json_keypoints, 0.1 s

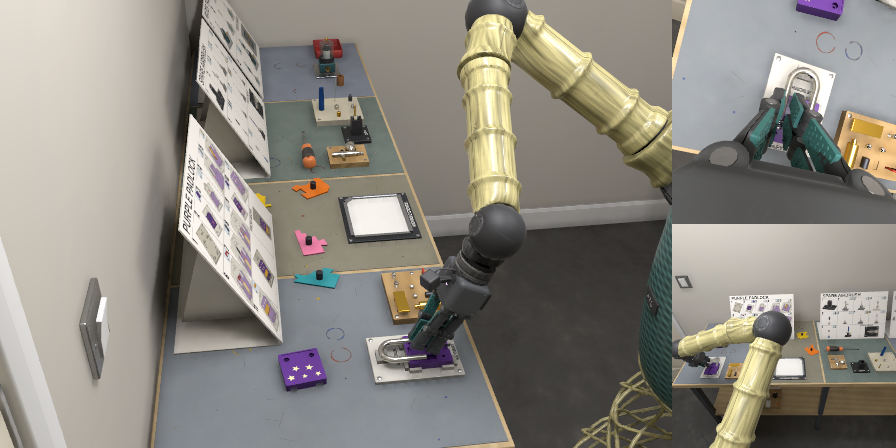R 607 139 66, 41 8 -91, 20 -98 0, 10. Base. Camera 679 1080 930, 7 -83 -56, -100 -8 -1
{"arm": {"points": [557.6, 128.8, 175.0, 604.3, 153.5, 66.2, 610.2, 124.5, 66.2]}, "base": [0.0, 0.0, 0.000]}

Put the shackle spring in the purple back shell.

{"arm": {"points": [559.1, 128.1, 166.6, 606.1, 151.0, 57.8, 611.3, 125.6, 57.8]}, "base": [-0.2, 0.0, 0.000]}
